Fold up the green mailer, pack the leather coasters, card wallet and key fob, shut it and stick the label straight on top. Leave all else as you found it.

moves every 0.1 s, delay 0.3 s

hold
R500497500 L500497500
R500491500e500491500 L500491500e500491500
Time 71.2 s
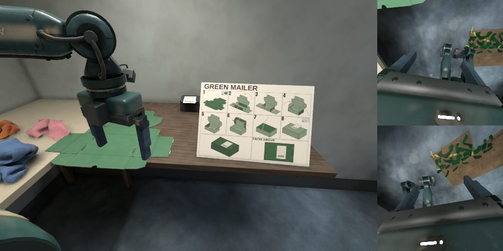C530 R618561275500600500593500462110e629522203 L465558319500600499593500463110e397500288 E522530

R500484500e500483500 L500484500e500483500
R500482500e500481500 L500482500e500480501
R500488500e500487500 L500488500e500487501
hold
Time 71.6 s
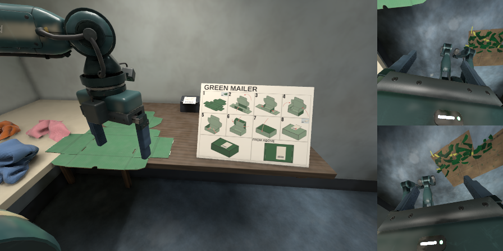C530 R618561275500600500593500462110e629523203 L465558319500600499593500463110e397502288 E522530

hold
hold
hold
hold
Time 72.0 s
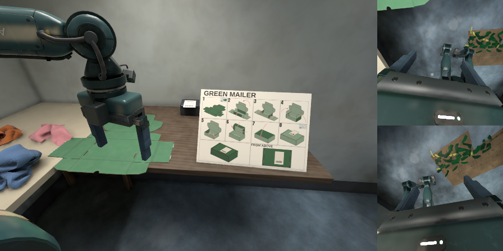C530 R618562275500600500593500462110e629522203 L465558319500600499593500463110e397501288 E522530

hold
L501500499499498498500
L504501498498495496500
L506502497497492495500e498500497
L508502497496489493500e497500496
L511502496495485490500e495502495
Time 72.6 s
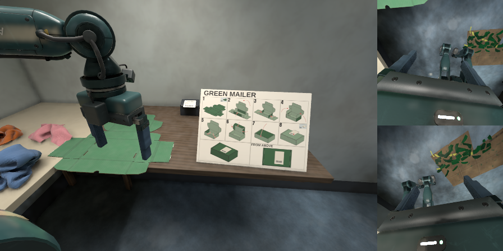C530 R618561275500600500593500462110e629522203 L466558319502600498593498465110e397501288 E522530

L513501495493482488500e493505496
L515500495491479487500e493506496
L518498496488476485500e492506495
L520496497486473483500e492507494
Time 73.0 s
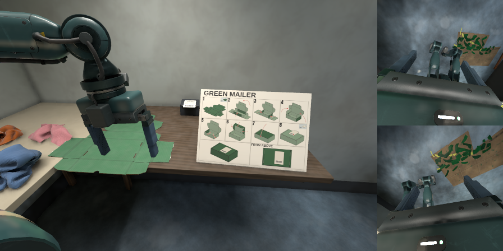C530 R618561275500600500593500462110e629522203 L470559317514599493597485483110e396501287 E522530

L521493500484470482500e491509494
L523490503481467481500e490510494
L523487506478465480500e490511494
L521483511474463479500e489512493
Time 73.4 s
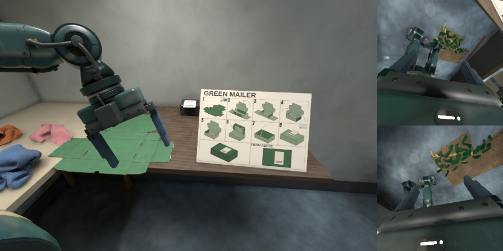C530 R618562275500600500593500462110e629522203 L478558316540591486590464523110e392504285 E522530

L519480516470461478500e489513493
L516478523466459477500e489515494
L511477529463459476500e489516494
L505478535459459474500e489517494
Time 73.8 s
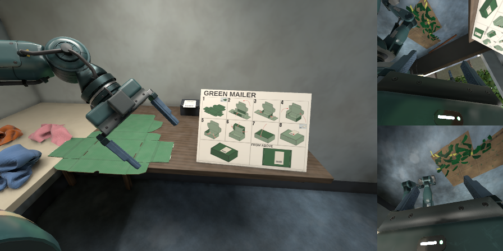C530 R618562275500600500593500462110e629522203 L487552319571569487552461576110e388508282 E522530

L498481541455459472500e490517495
L490487546451460471500e491517496
L482494550448460470500e491519497
L475503552446460468500e492521498
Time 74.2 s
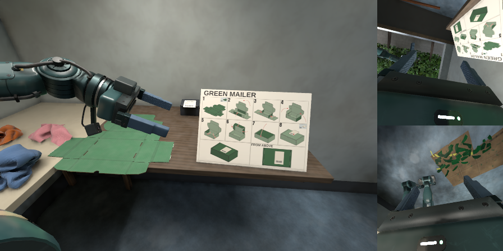C530 R618561275500600500593500462110e629522203 L491543332593537507489507599110e384514280 E522530

L469514551444461467500e492520498
L464528547443462466500
L462541541443462465500
L461554532443461465500
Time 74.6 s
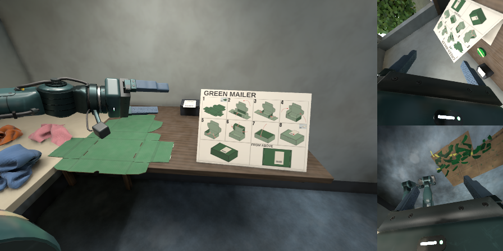C530 R618561275500600500593500462110e629522203 L483542353589515543464581546110e380522278 E522530

L463562522443461465500
L468566512445461466500
L476564506449462467500
L487555503453463468500
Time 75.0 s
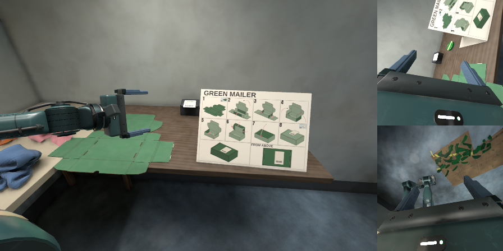C530 R618561275500600500593500462110e629522203 L467561369565526571511590457110e378531279 E522530

L499543503457464468500
L512531503461466470500
L521522501464469473500e516532531
L528517497466472477500e521523533
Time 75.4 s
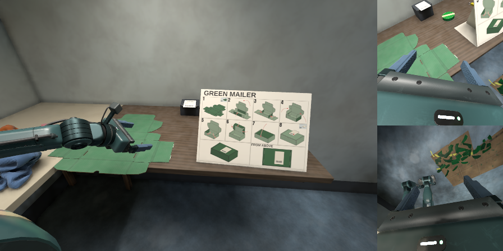C530 R618561275500600500593500462110e629522203 L459585371544555571573524436110e378541283 E522530

L531512493466473481500e523515534
L529510489467474485500e526511533
L522505487470474489500e523507527
L514503486472475493500e519499522
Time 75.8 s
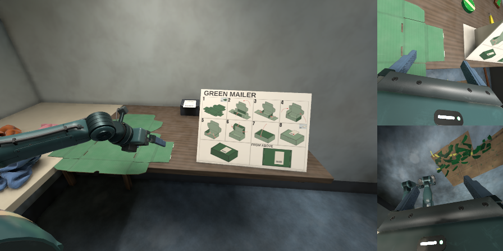C530 R618561275500600500593500462110e629522203 L469595371539574555592469476110e384554295 E522530

L505501486474475496500e515495517
L499498487477475499500e511491513
L495497487479475500500e509491510
L493495488482477501500e507488508
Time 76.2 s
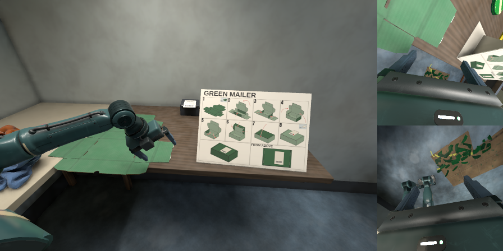C530 R618562275500600500593500462110e629522203 L477597365533588533586457527110e394557307 E522530

L492494489484478503500e505489506
L492493490485480504500e505489506
L493493490487482504500e506489506
L493493491489484504500e504492504
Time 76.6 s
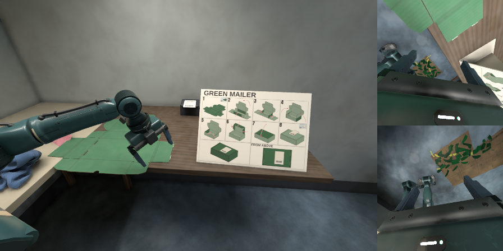C530 R618561275500600500593500462110e629522203 L474595360523596516570472566110e398552311 E522530

L494492492491486503500e503493503
L495493494492488503500e503493504
L496494495494490503500e503495503
L497495495495492503500e503496502
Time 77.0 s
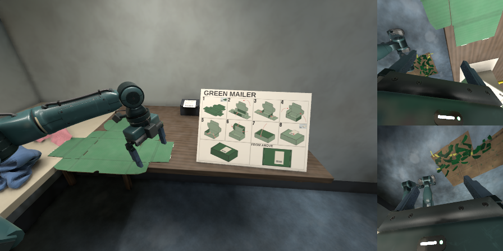C530 R618561275500600500593500462110e629522203 L471592356515599504551489585110e400548314 E522530

Re500500500 L497496497497494502500e501496501
L498497498498497501500
hold
L500500500
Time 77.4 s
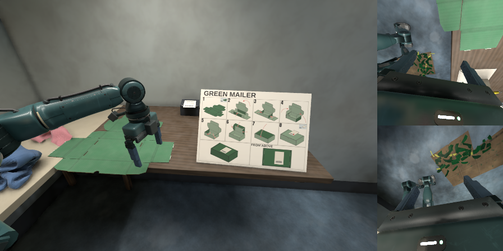C530 R618562275500600500593500462110e629523203 L470590354510599497539499592110e401546315 E522530

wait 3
R499500500
R497500502501501501500
R493500505502501503500
R488500507502502505500
